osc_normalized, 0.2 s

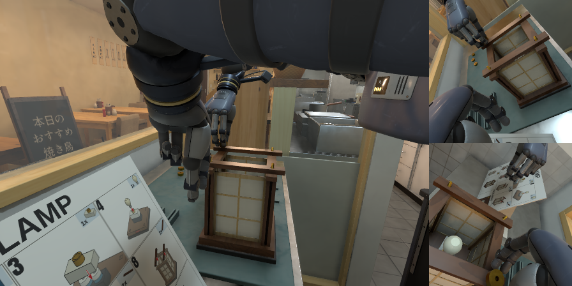R 485 -69 240, 0 0 -100, 36 93 0, 23, tips 14 27 124, 24 64 125, 7 66 125, -10 43 56, -22 42 51. L 521 230 244, 0 0 -100, 0 100 0, 20, tips 15 -29 124, 24 -65 125, 6 -64 125, -10 -40 66, -21 -39 60. Base. Camera 482 520 380, 4 -97 -24, -100 -5 2

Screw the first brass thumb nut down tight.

[0.000, 0.000, 0.000, 0.000, 0.000, 0.000, 0.43, -0.001, -0.006, 0.000, -0.001, 0.010, 0.001, 0.002, 0.003, 0.000, 0.000, 0.000, 0.000, 0.000, 0.000, 0.000, 0.000, 0.000, 0.000, 0.000, 0.000, 0.000, 0.57, 0.000, 0.000, 0.000, 0.000, 0.000, 0.000, 0.000, 0.000, 0.000, 0.000, 0.000, 0.000, 0.000, 0.000, 0.000, 0.000, 0.000, 0.000]
